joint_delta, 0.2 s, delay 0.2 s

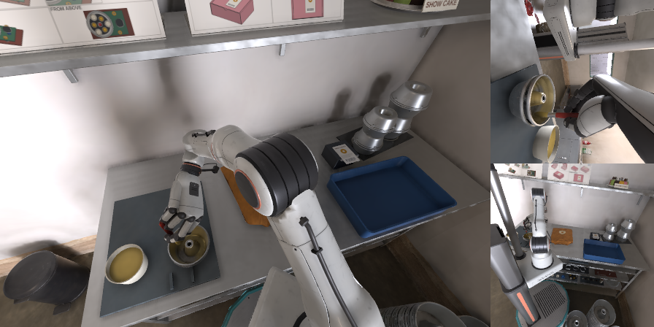R joints -61 42 86 -91 -128 27, 124 508 1020, -67 35 -66, -57 -81 15, 7, tips 20 50 177, 33 78 178, 10 80 179, -14 61 79, -31 59 72. Torso joints 583. Base. Head 26 50. Camera 10 194 1645, 58 28 -77, 44 -90 0

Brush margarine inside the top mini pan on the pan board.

R509461553485511477493t506528490i496483493m499488494r500500500l501500500 B500500500
